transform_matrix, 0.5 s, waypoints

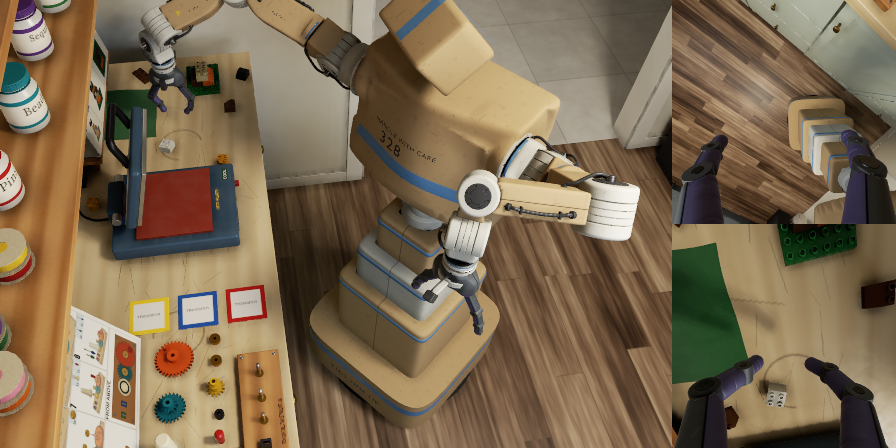R 265 -678 65, -1 0 -100, -59 81 1, 47, tips 0 -32 146, 0 32 147. L 351 279 227, 0 0 -100, 0 -100 0, 126, tips 0 75 146, 0 -74 147. Base. Camera 987 544 1356, -45 -39 -80, -67 74 1
right matrix: -0.806 -0.592 -0.015 0.265 -0.592 0.806 -0.004 -0.678 0.014 0.006 -1.000 0.065; gripper: 0.047; thumb: 0.000 -0.032 0.146; index: 0.000 0.032 0.147
left matrix: 1.000 0.000 -0.001 0.351 0.000 -1.000 0.002 0.279 -0.001 -0.002 -1.000 0.227; gripper: 0.126; thumb: 0.000 0.075 0.146; index: 0.000 -0.074 0.147
base: 0.000 0.000 0.000

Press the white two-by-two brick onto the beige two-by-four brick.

right matrix: -0.883 -0.470 -0.002 0.342 -0.470 0.883 0.005 -0.635 -0.001 0.006 -1.000 0.049; index: 0.000 0.032 0.146
left matrix: 1.000 0.000 -0.001 0.351 0.000 -1.000 0.000 0.279 -0.001 0.000 -1.000 0.227
